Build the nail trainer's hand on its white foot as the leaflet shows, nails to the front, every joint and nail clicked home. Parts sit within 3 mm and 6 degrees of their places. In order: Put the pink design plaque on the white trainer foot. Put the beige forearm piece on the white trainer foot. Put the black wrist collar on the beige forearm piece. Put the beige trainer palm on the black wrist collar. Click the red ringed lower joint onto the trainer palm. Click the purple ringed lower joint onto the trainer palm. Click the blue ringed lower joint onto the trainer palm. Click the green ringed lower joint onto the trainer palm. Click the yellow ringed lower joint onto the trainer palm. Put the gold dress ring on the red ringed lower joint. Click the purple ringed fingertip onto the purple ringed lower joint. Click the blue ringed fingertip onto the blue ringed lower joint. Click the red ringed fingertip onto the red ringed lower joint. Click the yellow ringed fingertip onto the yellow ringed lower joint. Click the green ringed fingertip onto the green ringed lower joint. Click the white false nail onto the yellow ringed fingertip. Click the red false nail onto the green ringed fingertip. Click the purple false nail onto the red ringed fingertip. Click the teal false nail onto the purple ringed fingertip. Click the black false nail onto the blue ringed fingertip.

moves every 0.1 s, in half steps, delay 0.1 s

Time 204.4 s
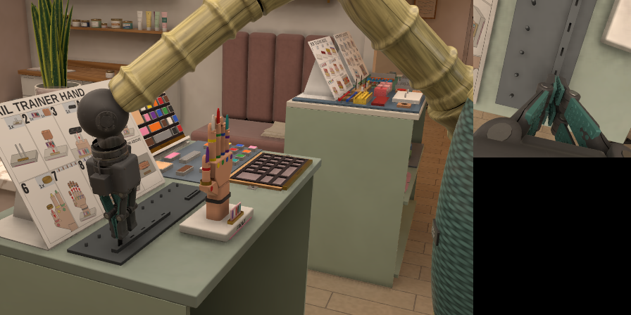C518 R445605474507599516592500461001e538482492

R500430500e524472511
R503412502e531468509
R511402509e541460512
R525404517e548454517
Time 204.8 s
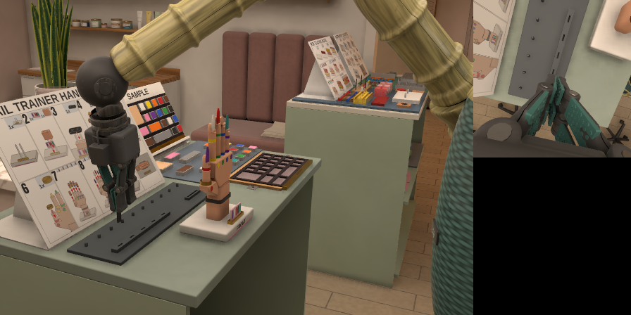C518 R445589475506599516592500461001e543477493

R542412528e558448523
R554424538e564448528
R562430544e571448533
R568434546e572450534
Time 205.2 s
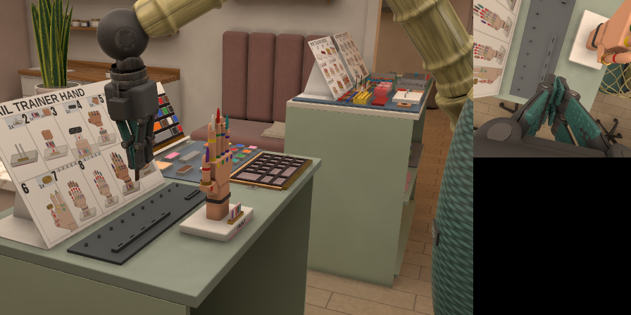C518 R455571481506599516592501461001e556465498

R570436547501502498500e575452534
R568438549e575456534
R568438549e576460532
R568438549e578464534
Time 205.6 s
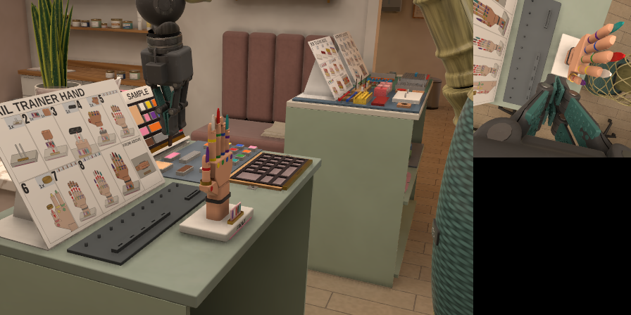C518 R470557492506599516592501460001e572455506

R568436549e578468534
R568438549e579472532
R568440549e581474533
R567452548e576480532
